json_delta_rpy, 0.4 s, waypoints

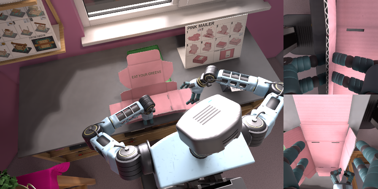R 399 -167 904, 0 37 -93, -100 0 0, 90, tips 19 -53 131, 19 53 131, -19 53 131, -19 -53 131. L 341 97 810, -6 1 -100, 100 0 -6, 0, tips 19 8 107, 19 -6 107, -19 -6 107, -19 7 107. Base. Camera -7 205 1956, 41 -9 -91, -24 -97 -1

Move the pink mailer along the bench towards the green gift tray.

{"right": {"position": {"x": 16.2, "y": 83.0, "z": -57.1}, "rotation": {"roll": -0.4, "pitch": -0.1, "yaw": 0.0}, "thumb": {"thumb_x": 0.0, "thumb_y": -0.7, "thumb_z": -0.3}, "index": {"index_x": 0.0, "index_y": 0.1, "index_z": -0.1}, "middle": {"middle_x": 0.0, "middle_y": 1.0, "middle_z": 0.7}, "ring": {"ring_x": 0.0, "ring_y": -0.3, "ring_z": -0.1}}, "left": {"position": {"x": 0.1, "y": 0.8, "z": -1.1}, "rotation": {"roll": -0.2, "pitch": -0.1, "yaw": -0.9}, "thumb": {"thumb_x": 0.0, "thumb_y": -10.0, "thumb_z": -8.0}, "index": {"index_x": 0.0, "index_y": 13.0, "index_z": -10.0}, "middle": {"middle_x": 0.0, "middle_y": 14.0, "middle_z": -12.0}, "ring": {"ring_x": 0.0, "ring_y": -16.0, "ring_z": -16.0}}, "base": {"forward": 0.1, "left": -0.3, "turn_left": 0.0}}
